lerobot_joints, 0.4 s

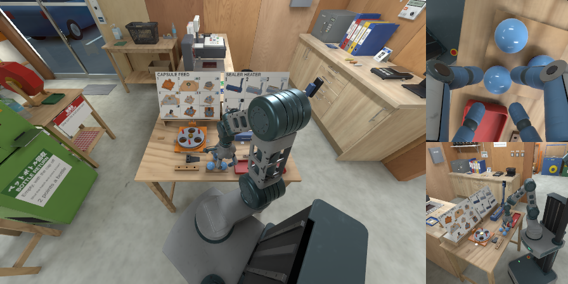R joints 118 -90 4 140 0 35 54, 202 -264 73, 0 0 -100, 15 -99 0, 55, tips 0 -37 157, 37 0 158, 0 37 157, -37 0 158. Torso joints 576. Base. Head -52 50. Camera -13 103 743, 40 -50 -77, -78 -62 0
{"j1.pos": 118.0, "j2.pos": -90.0, "j3.pos": 4.0, "j4.pos": 140.5, "j5.pos": -0.1, "j6.pos": 35.5, "j7.pos": 53.6, "grip.pos": 34, "thumb_x.pos": 0.0, "thumb_y.pos": -36.8, "thumb_z.pos": 157.5, "index_x.pos": 36.7, "index_y.pos": 0.0, "index_z.pos": 157.5, "middle_x.pos": 0.0, "middle_y.pos": 36.8, "middle_z.pos": 157.5, "ring_x.pos": -37.2, "ring_y.pos": 0.0, "ring_z.pos": 157.8, "t1.pos": 575.8, "forward.pos": 0.0, "left.pos": 0.0, "turn_left.pos": 0.0, "pan.pos": -51.7, "tilt.pos": 50.1}

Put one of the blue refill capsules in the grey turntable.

{"j1.pos": 117.9, "j2.pos": -89.7, "j3.pos": 4.1, "j4.pos": 140.5, "j5.pos": -0.2, "j6.pos": 35.4, "j7.pos": 53.5, "grip.pos": 34, "thumb_x.pos": 0.0, "thumb_y.pos": -36.6, "thumb_z.pos": 157.0, "index_x.pos": 36.9, "index_y.pos": 0.0, "index_z.pos": 157.5, "middle_x.pos": 0.0, "middle_y.pos": 37.7, "middle_z.pos": 157.7, "ring_x.pos": -37.1, "ring_y.pos": 0.0, "ring_z.pos": 157.8, "t1.pos": 574.8, "forward.pos": 0.1, "left.pos": 0.0, "turn_left.pos": 0.0, "pan.pos": -51.5, "tilt.pos": 50.0}
